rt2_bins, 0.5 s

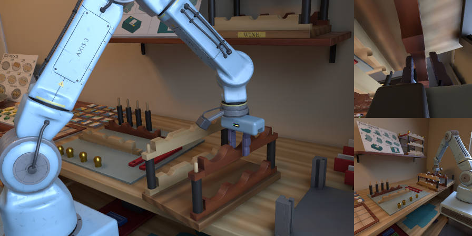R 465 -250 147, 0 0 -100, -17 -99 0, 31. Camera -258 -655 492, 74 60 -30, 61 -79 -6

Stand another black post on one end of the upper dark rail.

0 147 157 187 130 138 82 144
